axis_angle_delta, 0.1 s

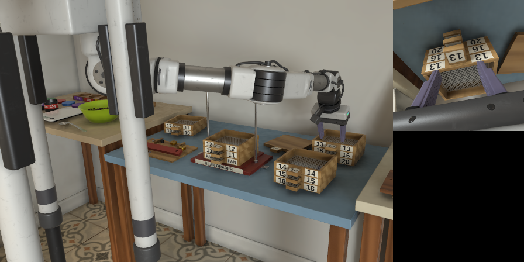R 861 -390 108, 39 -4 -92, 9 100 0, 60. Base. Camera -428 -625 535, 82 49 -30, 51 -86 -4

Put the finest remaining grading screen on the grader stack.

position: 0.0 0.0 -0.8
